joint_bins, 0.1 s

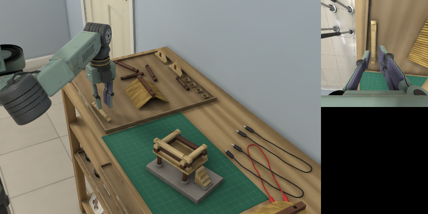R joints 94 110 -68 137 -60 90 -50, 503 -94 60, 0 0 -100, 99 12 0, 22. Torso joints 590. Base. Camera 159 -1139 779, 39 73 -56, 88 -47 1

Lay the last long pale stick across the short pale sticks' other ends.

126 127 122 129 123 125 130 69 128 128 128 128
